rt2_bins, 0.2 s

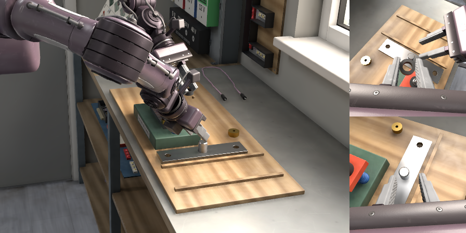R 505 -143 89, 60 33 -73, 47 -88 0, 38. L 509 -47 173, 35 -66 -67, -89 -46 -1, 26. Base. Camera 60 -1318 698, 28 87 -41, 95 -30 3

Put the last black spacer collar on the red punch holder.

0 137 139 123 128 128 128 167 122 166 137 128 129 139 255 128 128 128
